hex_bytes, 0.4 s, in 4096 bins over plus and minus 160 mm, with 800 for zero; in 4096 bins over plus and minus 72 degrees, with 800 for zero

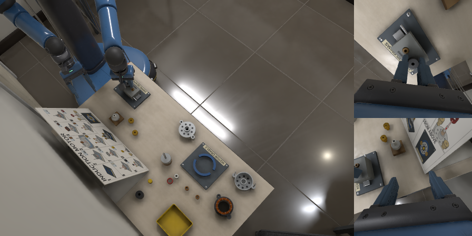R -521 1253 654, 37 74 -56, -84 0 -55, 70. L -335 1281 694, 0 100 -1, -100 0 4, 24. Base. Camera 2146, -8 92 37, 100 9 0

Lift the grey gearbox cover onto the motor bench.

8008008008008008004167F58087F6800800834963800800800
